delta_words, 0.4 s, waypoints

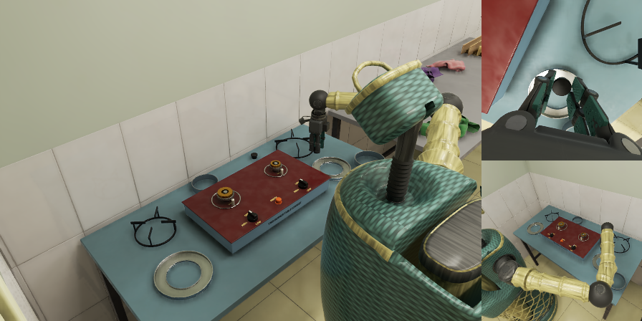R 295 968 1536, 0 100 1, 52 -1 85, 32. Base. Camera 1080, -3 56 83, 100 6 0

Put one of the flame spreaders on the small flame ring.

R left 123 up 46 near 79 tipaway 0 close 6 B500500500
